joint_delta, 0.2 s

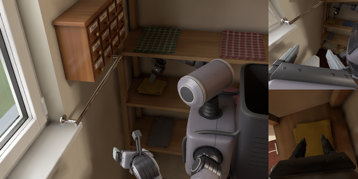R joints 83 86 -76 78 -90 72 -4, 458 -615 998, 42 -3 -91, -9 -100 -1, 52. L joints 33 82 27 109 -48 91 -31, 317 339 1285, 48 -72 -49, -88 -40 -27, 94. Torso joints 376. Camera 44 1089 2082, 25 -79 -55, -96 -26 -6

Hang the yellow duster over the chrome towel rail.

R498498500493501498497500 L500501499500500499500500
